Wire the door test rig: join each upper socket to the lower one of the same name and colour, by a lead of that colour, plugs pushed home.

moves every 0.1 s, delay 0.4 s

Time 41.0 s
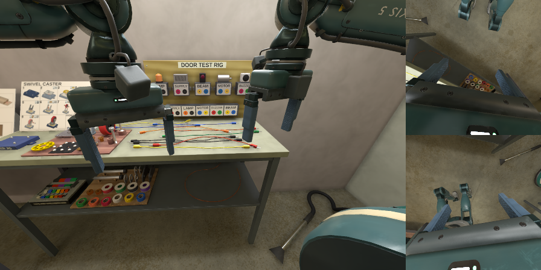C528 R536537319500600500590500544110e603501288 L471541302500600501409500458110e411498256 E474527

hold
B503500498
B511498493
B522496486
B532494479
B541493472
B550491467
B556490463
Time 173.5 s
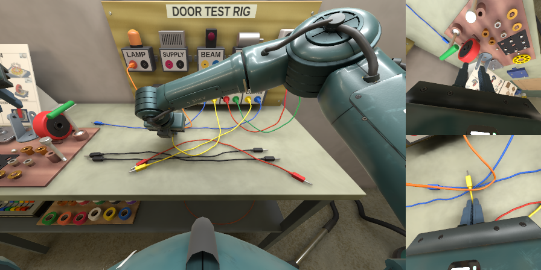C541 R473583349503582557600500495003e540512302 L382541324467582546419500441024e366531241 E500540

R480500477500495500500
R486504480500496500500
R491506483500497500500
R495506488500498500500e494497497
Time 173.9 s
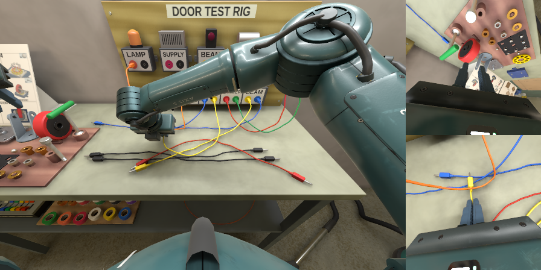C541 R464581342500582557600500500003e535511300 L382541324467582546419500441024e366531241 E500540

R497505493500499500521
hold
R500502499
hold
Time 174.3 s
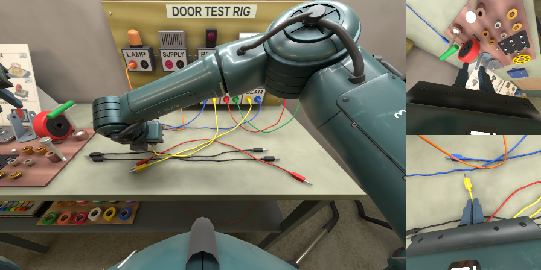C541 R457582333496582557600500507003e530510298 L382541324467582546419500441024e366531241 E500540

R500498500
R500490503
R500481507500501500500
R500478516500503500500
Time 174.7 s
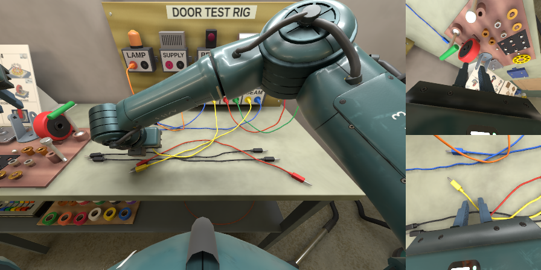C541 R457584331496582557600500507024e529510298 L382542324467582546419500441024e366532241 E500540

R501480524500505500500
R501486526500505500500
R500492522
R500495516500501500500
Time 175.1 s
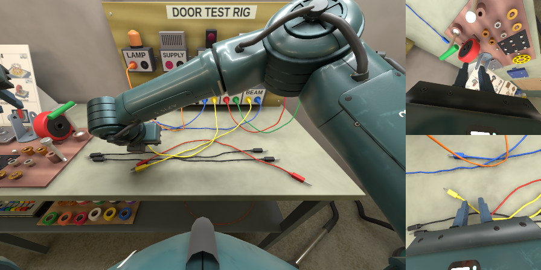C541 R457579332496582557600500507024e530509297 L382542324467582546419500441024e366532241 E500540

R500497511
R500498505
hold
R500500500
